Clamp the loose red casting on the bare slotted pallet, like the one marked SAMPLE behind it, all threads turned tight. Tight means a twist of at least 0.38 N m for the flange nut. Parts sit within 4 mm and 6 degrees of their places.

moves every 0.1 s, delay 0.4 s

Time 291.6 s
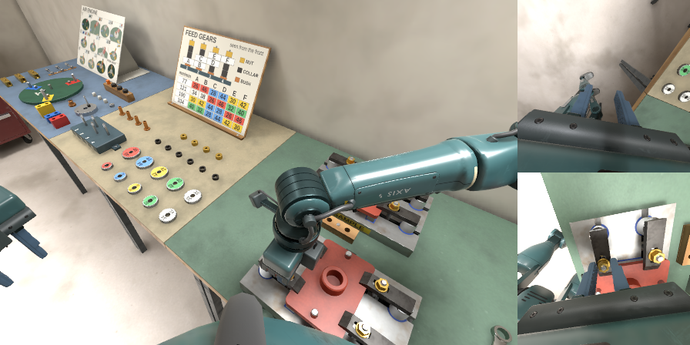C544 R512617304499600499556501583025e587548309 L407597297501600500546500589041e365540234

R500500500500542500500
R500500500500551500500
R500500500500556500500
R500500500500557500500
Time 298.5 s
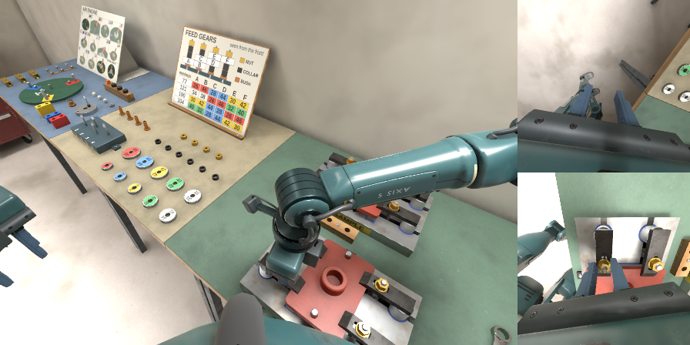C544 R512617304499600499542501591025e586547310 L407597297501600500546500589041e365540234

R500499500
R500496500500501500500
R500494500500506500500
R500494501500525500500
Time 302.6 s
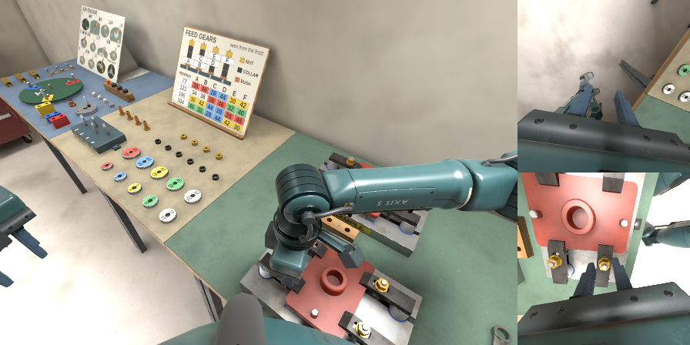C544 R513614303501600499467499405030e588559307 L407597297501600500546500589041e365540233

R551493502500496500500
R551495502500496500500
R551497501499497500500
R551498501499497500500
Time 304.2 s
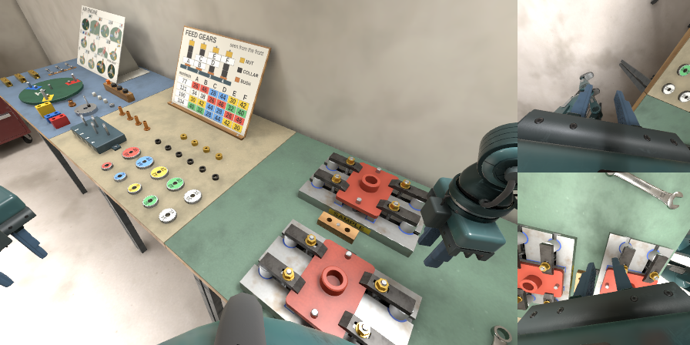C544 R572602306499600499482499402030e631543260 L407597297501600500546500589041e365540233

hold
hold
hold
hold
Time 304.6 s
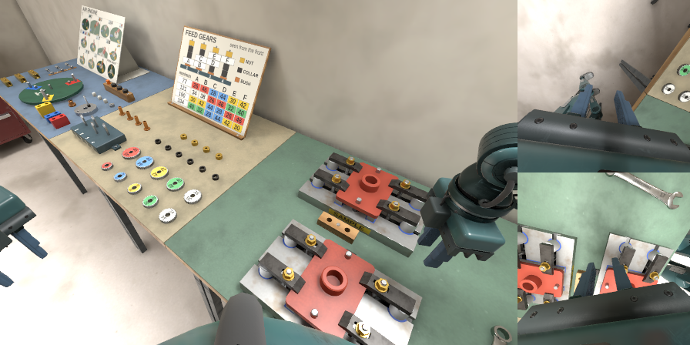C544 R571602306499600499482499402030e631543260 L407597297501600500546500589041e365540234

hold
hold
hold
hold
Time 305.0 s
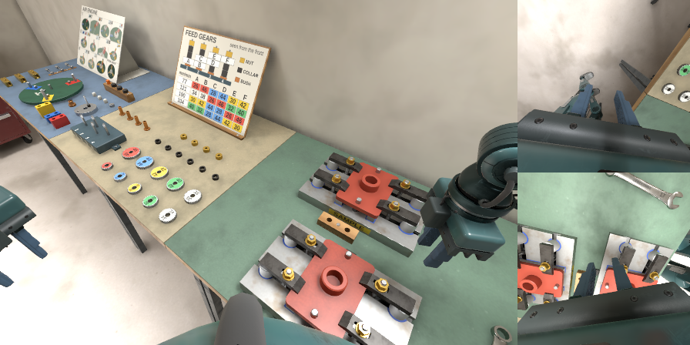C544 R571602306499600499482499402030e631543260 L407597297501600500546500589041e365540234

done
